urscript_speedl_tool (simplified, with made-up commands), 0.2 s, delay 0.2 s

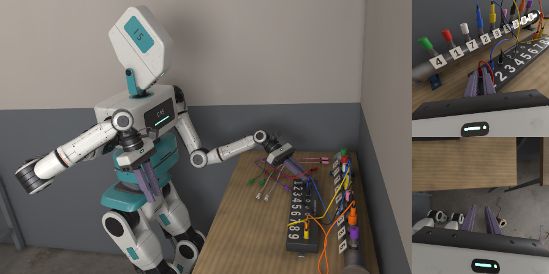R -231 610 1025, 22 97 -11, -45 0 -89, 27. L 326 798 1370, 60 48 -64, -73 1 -68, 13. Base. Camera 1659, -4 39 92, 99 11 0

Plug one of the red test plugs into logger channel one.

right: speedl(in_tool([0.000, 0.000, 0.000, 0.00, 0.00, 0.00]), a=5)
right: rq_move(202)
left: speedl(in_tool([-0.034, -0.001, 0.021, 0.00, 0.00, 0.00]), a=5)
left: rq_move(255)
set_base([0.000, 0.000, 0.00])
